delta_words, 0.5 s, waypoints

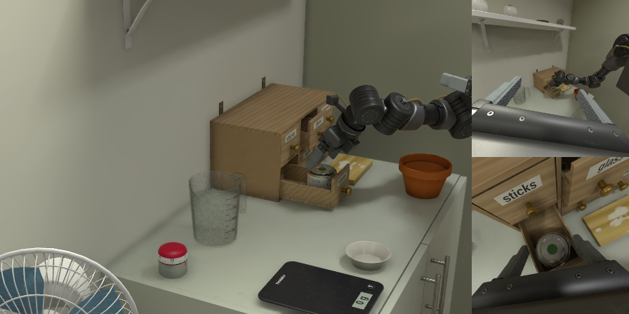R 225 731 1812, -42 82 38, 66 -1 75, 88. L 411 368 1257, -37 7 93, 91 22 35, 110. Camera 845, 0 37 93, 100 -1 0

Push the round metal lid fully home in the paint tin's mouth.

R up 1 tipaway 0 close 40 L right 0
